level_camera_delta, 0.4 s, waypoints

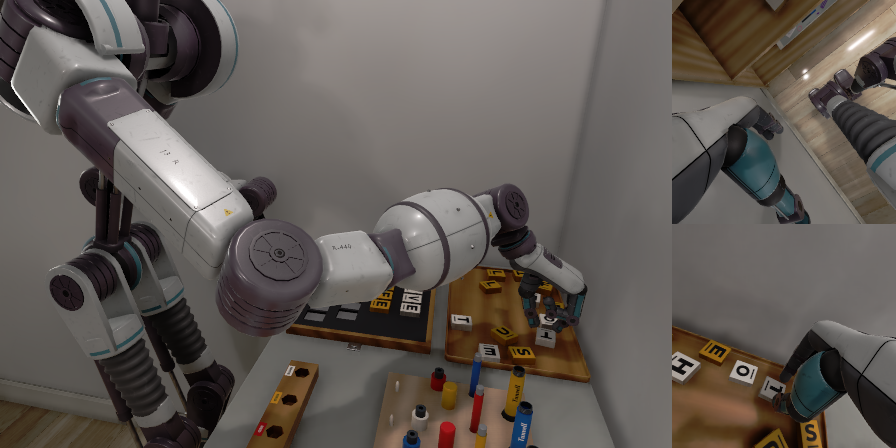R 403 500 785, 4 99 10, 92 0 -40, 8, tips 21 37 153, 23 78 155, 9 55 93. L -291 606 1173, -73 63 27, -62 -78 12, 119, tips 21 14 152, 30 -130 154, 6 -130 154. Base. Camera 1374, 0 36 93, 100 -1 0

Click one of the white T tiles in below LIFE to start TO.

R509512507500499499499t500500500i500500500m500500500 L500500500t500500500m500500500 B500500500
